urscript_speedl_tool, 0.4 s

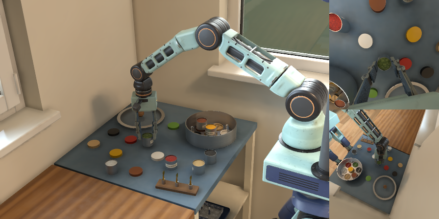R -115 933 1540, 0 100 0, -100 0 5, 44. Base. Camera 990, -2 47 88, 100 5 0

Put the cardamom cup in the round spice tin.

speedl(in_tool([-0.009, -0.160, -0.099, -0.01, 0.01, 0.19]), a=5)
rq_move(183)
set_base([0.000, 0.000, 0.000])
